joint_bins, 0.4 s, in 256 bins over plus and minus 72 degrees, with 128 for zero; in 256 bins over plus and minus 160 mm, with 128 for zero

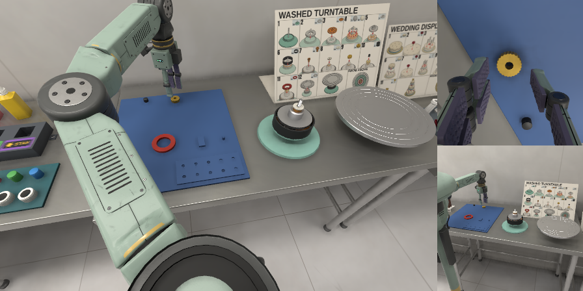R joints -34 103 89 60 79 98 -93, 870 42 66, -1 0 -100, -92 40 0, 44. Torso joints 559. Base. Head -10 50. Camera 232 -13 484, 63 -11 -77, -17 -99 0

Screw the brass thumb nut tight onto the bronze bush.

128 127 128 128 128 127 128 94 128 128 128 128 128 128
